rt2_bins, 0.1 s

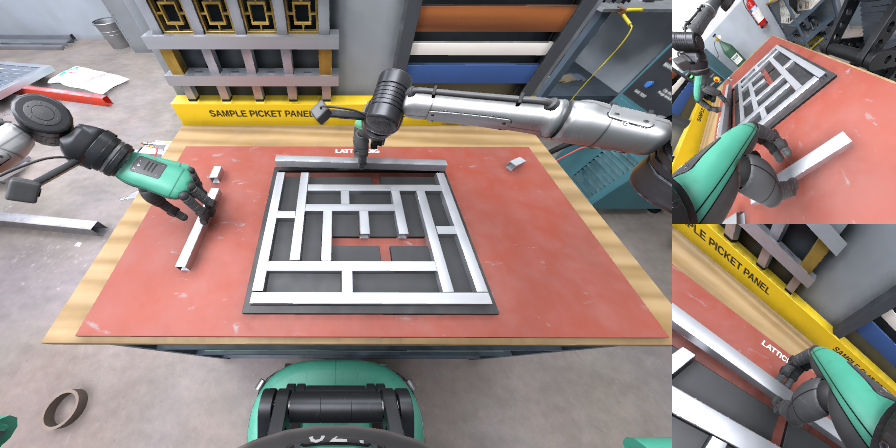R 627 -62 58, 0 0 -100, 100 1 0, 16, tips 15 32 124, 23 63 125, 6 63 125, -10 42 56, -22 42 51. L 462 292 53, 0 0 -100, 3 100 0, 30, tips 15 -24 124, 24 -70 125, 6 -69 125, -10 -40 66, -21 -39 59. Base. Head 0 41. Camera 194 0 426, 55 0 -83, 0 -100 0

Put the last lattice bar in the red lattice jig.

0 128 128 125 127 128 130 252 128 128 128 128 128 128 128 128 128 128 128 128 128 128 128 128 128 124 128 128 128 175 128 128 128 128 128 128 128 128 128 128 128 128 128 128 128 128 128 128 128 128
